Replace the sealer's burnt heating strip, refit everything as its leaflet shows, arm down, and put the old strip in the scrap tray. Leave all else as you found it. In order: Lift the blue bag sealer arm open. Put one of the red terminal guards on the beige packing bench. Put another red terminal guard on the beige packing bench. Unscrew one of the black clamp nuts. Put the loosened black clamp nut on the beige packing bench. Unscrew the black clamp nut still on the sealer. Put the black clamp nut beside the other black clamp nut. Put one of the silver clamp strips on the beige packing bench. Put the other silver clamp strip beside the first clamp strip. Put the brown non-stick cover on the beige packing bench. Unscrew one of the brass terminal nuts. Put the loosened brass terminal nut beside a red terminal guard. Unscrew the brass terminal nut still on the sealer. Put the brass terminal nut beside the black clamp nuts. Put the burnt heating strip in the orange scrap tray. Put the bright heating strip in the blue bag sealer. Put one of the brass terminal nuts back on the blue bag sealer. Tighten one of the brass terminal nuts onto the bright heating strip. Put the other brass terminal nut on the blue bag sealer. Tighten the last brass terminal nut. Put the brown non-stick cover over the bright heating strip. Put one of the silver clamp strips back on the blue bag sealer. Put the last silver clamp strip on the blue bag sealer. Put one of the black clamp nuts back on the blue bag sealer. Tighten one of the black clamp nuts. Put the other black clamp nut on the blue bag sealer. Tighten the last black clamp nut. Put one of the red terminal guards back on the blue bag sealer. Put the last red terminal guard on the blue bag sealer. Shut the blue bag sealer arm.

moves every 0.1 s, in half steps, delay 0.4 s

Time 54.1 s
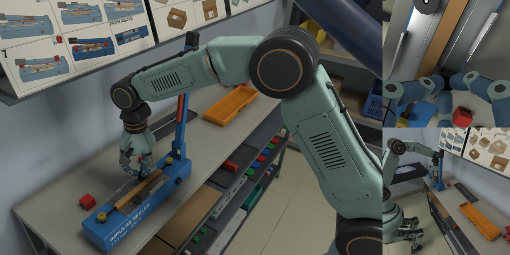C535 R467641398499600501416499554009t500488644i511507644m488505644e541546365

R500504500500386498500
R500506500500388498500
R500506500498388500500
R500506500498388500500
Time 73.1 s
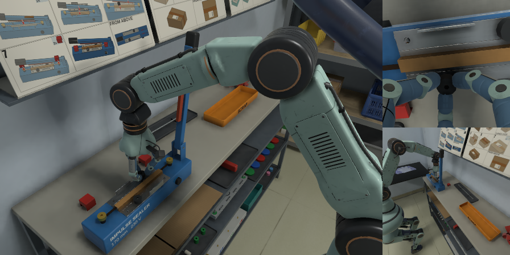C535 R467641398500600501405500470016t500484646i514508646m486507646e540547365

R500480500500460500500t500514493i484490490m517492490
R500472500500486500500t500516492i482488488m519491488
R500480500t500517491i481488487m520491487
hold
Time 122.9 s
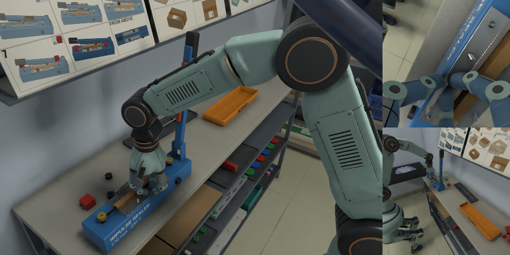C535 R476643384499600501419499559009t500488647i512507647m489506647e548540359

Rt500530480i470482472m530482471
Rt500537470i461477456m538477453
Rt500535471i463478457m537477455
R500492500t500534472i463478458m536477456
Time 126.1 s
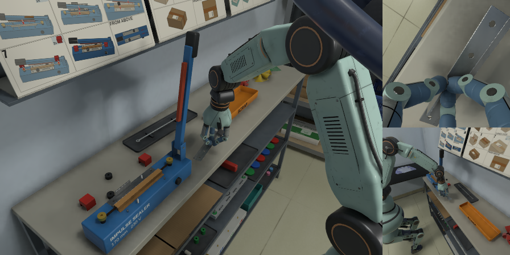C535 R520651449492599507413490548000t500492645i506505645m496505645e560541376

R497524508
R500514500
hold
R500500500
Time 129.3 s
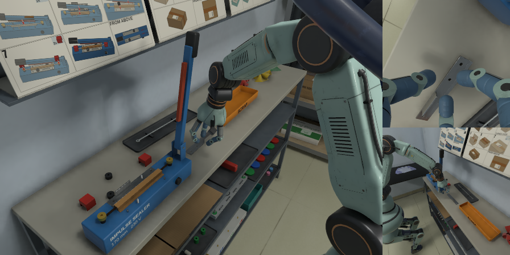C535 R512643441477596512417474550028t500478647i518511647m480511647e562539372

R458486407482516462500
R440494419480522458500
R425498430480522464500
R412502442482516478500
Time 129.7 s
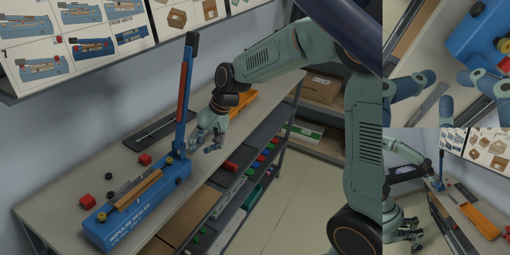C535 R509635420472595511415470543028t500478647i518511647m480511647e571531355

R404504456487508493500
R399506467489502507500
R396506475492500515500
R398506479499498514500
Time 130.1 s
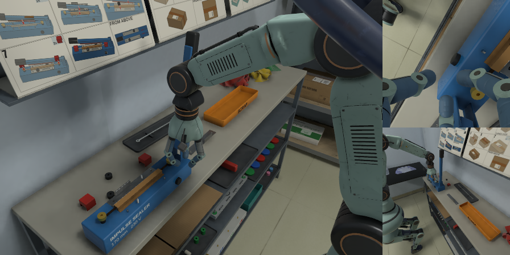C535 R496634402499600499418499557028t500478647i519511647m480511647e563534358

R402506479503498506500
R419506483511500495500
R443506488513502487500
R471504493509502491500
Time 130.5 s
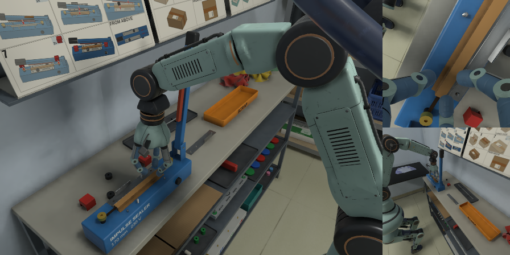C535 R474635395494600493419499558028t500478647i519511647m480511647e550540362

R490502497
hold
R500500500
R498502500t500501500i499499500m502499500
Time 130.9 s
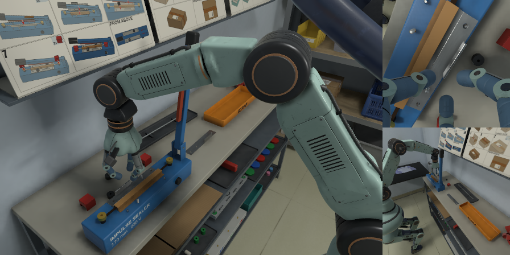C535 R459636391499600500419499558028t500478647i519511647m480511647e538548363

R500516500t500504498i495496497m506496497
R502532500t500501499i499499499m502499499
R500534500t500501500i501500500
R500528500t500499501i502501501m498501501
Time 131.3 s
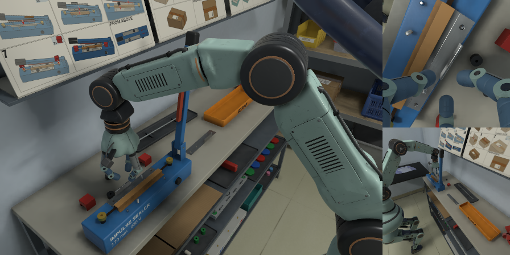C535 R458636391499600500419499558028t500478647i519511647m480511647e537549363

R500516500i501501501
hold
hold
hold
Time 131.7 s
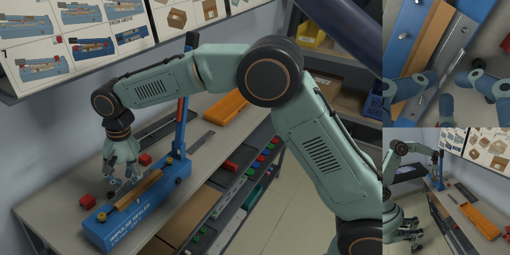C535 R458642391499600500419499558023t500480646i517510646m483510646e535550363

Rt500504500i496498500m504498500
hold
Rt500505500i496497500
Rt500505500i496497500m504498500
Rt500504500i496497500m504498500
Rt500504500i496498500m504498500
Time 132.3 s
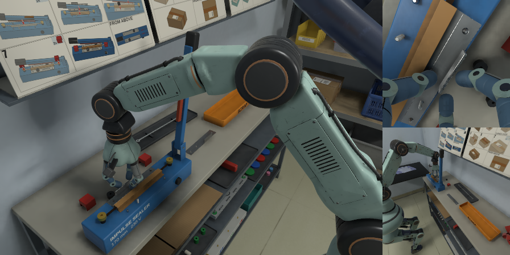C535 R458643391499600500419499558024t500480646i517510646m483510646e535550363

Rt500505500i496498500m504497500
Ri496498500m504497500
Rt500499500i496497500m504497500
Rt500499500i500499500m505497500
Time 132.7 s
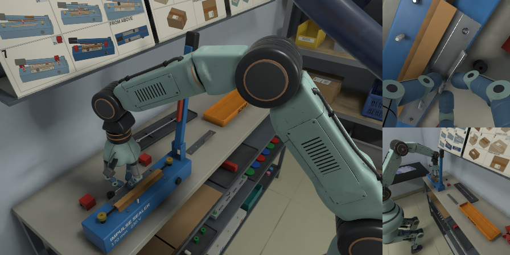C535 R458643391499600500419499558012t500486646i512507647m488507647e535550363

Rm505497499
Rt500516492i483490489m516490489
Rt500529482i468481472m530482471
Rt500537471i460477454m538477454
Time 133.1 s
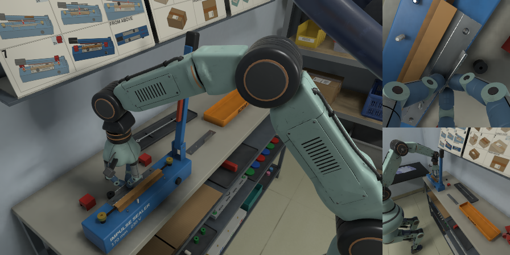C535 R458643391499600500419499558005t500489647i509506647m491506647e535550363

R500496500t500535472i462478456m537478456
R500488500i462478456
R500480500
R500474500
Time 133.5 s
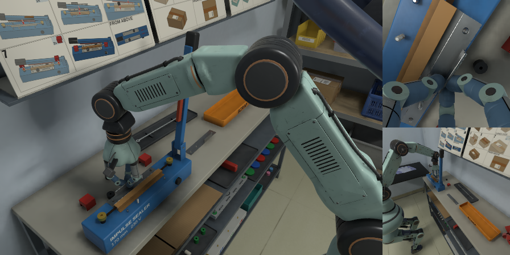C535 R458643391499600500419499558000t500490646i506504646m495504646e535550363

R500478500
hold
R500498500
hold
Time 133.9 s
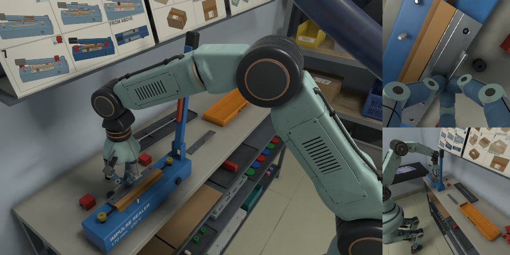C535 R458641391499600500419499558000t500492645i505504645m496504645e535550363

hold
R524492505506500503500
R551486509512500505500
R577486516512504503500
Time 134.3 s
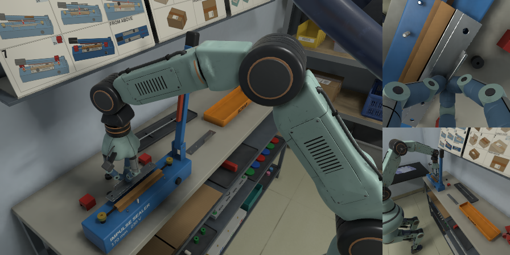C535 R458638391499600500419499558000t500492645i505504645m496504645e536549363

R592492524510508499500
R599500531509512493500
R599504533505514488500
R599508535503516486500
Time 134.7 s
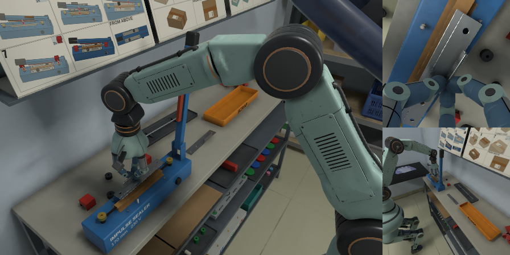C535 R466637393497600506419494558000t500492645i505504645m496504645e542545361

R599510537501516486500
R596510546501510488500
R591514556503504492500
R581518569502496500500
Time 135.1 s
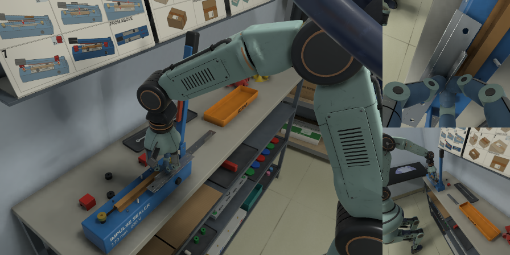C535 R487637399502599511425494565000t500492645i505504645m496504645e555537359

R566522579501484510500
R545526591502474518500
R526526599501468524500
R509526606499470524500
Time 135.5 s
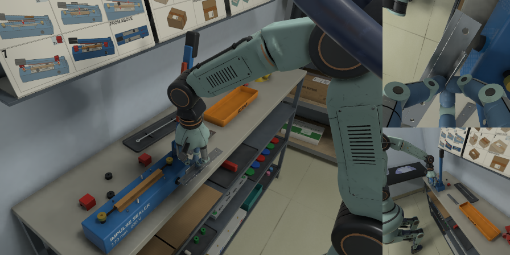C535 R508640410509599512428498569000t500492645i505504645m496504645e562534359

R493522608498476518500
R478520608495486510500
R469518603492498503500
R461518602490506497500
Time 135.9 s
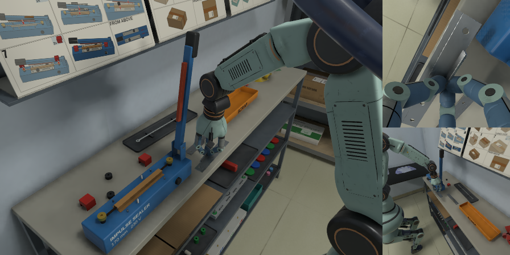C535 R516645430491599512417486554000t500492645i505504645m496504645e564535363

R457518600491510493500
R455518598491512489500
R458520592493512487500
R464522573499510486500
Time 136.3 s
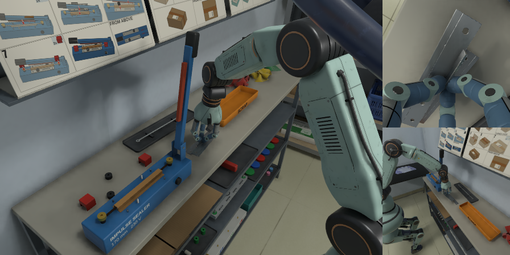C535 R511650453485599506414484549000t500492645i505504645m496504645e558544381

R471524549503508488500
R481524524503504492500
R493526509
R500516502
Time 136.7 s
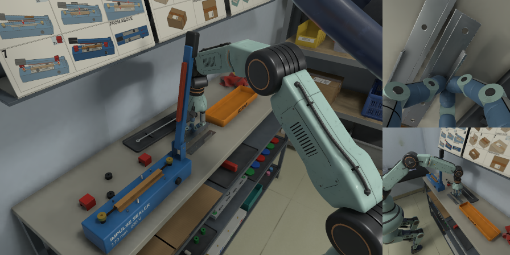C535 R502654473495600499418496557000t500492645i505504645m496504645e548564400

hold
Rt500533474i462477457
hold
Rt500526482i469481470m530481470
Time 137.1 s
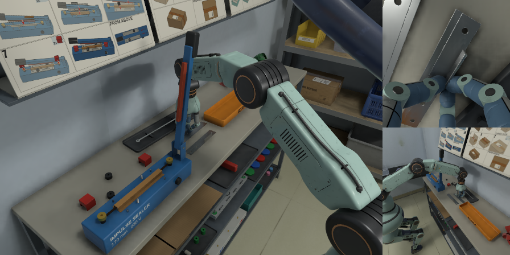C535 R499659478500600501419499559000t500492645i505504645m496504645e543576406

Rt500510495i488493492m512492492
Rt500499500i501500500m499500500
Rt500497500i502502500m498501500
Rt500495500i504502500m496502500
Rt500487500i510505500m488506500
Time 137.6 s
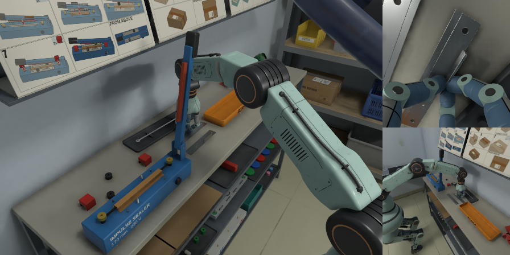C535 R499659478500600501419499559000t500492645i506504645m496504645e543576406

Rt500484501i510505501m486506500
Rt500483501
Rt500487502m494502501
Ri502501500
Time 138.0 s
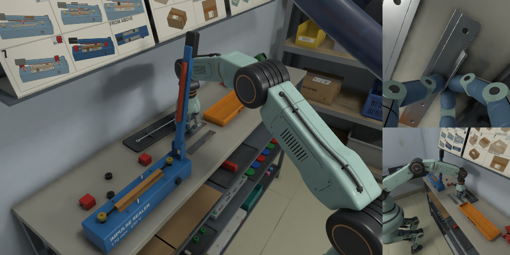C535 R499659478500600501419499559005t500489645i509506646m493507646e543576406

hold
Rt500501501i501500500m501499500
Rt500503501
Rt500504501
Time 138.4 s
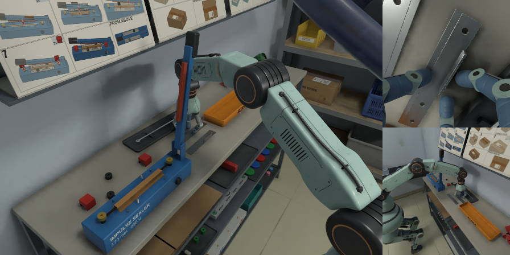C535 R499659478500600501419499559032t500472646i518511647m480512646e543576406

Rt500504500
Rt500505500
Rt500505499
hold
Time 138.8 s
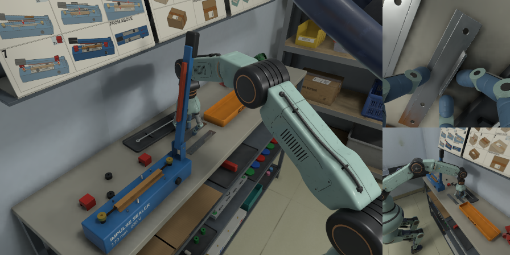C535 R499659478500600501419499559032t500471647i519511647m481511647e543576406

Rt500503499
hold
hold
hold
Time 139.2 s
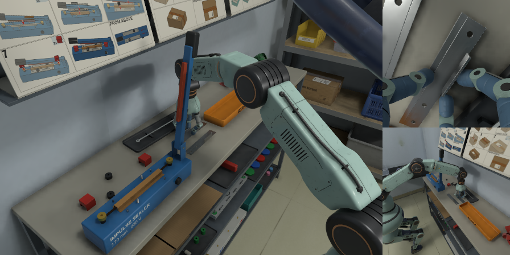C535 R499659478500600501419499559029t500476647i519511647m481511647e543576406

R496484500503498506500t500496500i505502500m495503500
R494466495507498513500t500495500i506503500
R506460466506498521500t500496500m496502500
R521466434503498525500i502501500
R535468413500500522500
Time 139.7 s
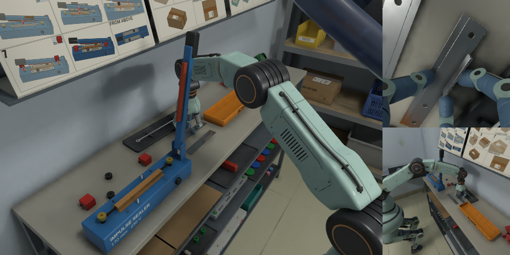C535 R499659478499600501419499559029t500477647i519512647m481511647e543576406

R544472408496500516500
R548476407493502511500
R548478407491502509500
R542478404491502507500
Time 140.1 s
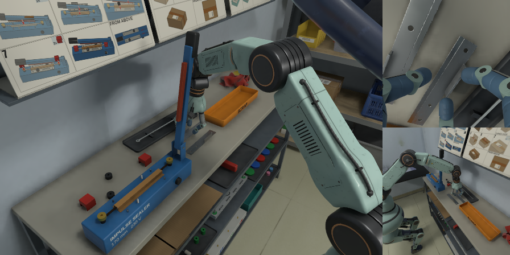C535 R501651469484599505420484557038t500473647i524514647m477513647e549561397

R535476401494502501500
R517476397497504492500
R497478395500506482500
R475480399505508472500
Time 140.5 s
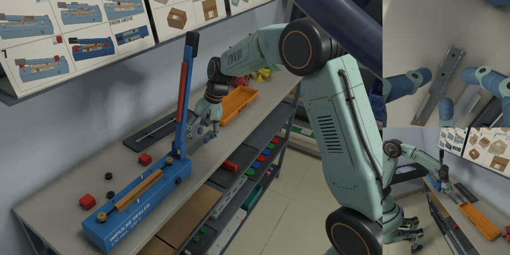C535 R511646448475597502422479559038t500473647i524514647m477513647e559544381

R456480405508510465500
R441482409508508463500
R432486416508506467500
R424490423503502476500
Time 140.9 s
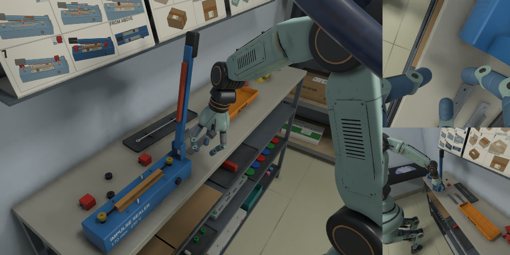C535 R513641426482598503423484562038t500473647i524514647m477513647e566535365

R417492431499498486500
R412498440494494495500
R407500448492490503500
R406500458489488509500
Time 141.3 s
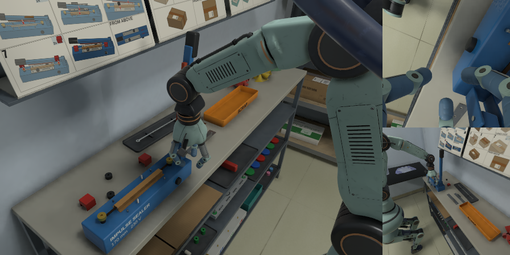C535 R501638406508599510425499566038t500473647i524514647m477513647e562534359

R409500462488490515500
R429498472490494515500
R450496483493498513500
R473498491495500510500
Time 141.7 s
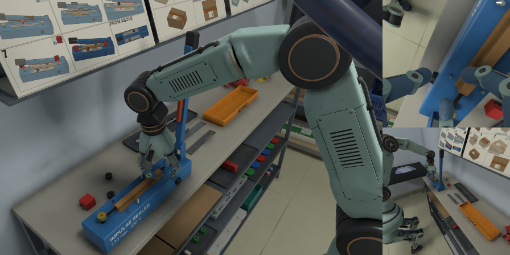C535 R481637394510599507421503562038t500473647i524514647m477513647e550539360

hold
hold
hold
R500516500
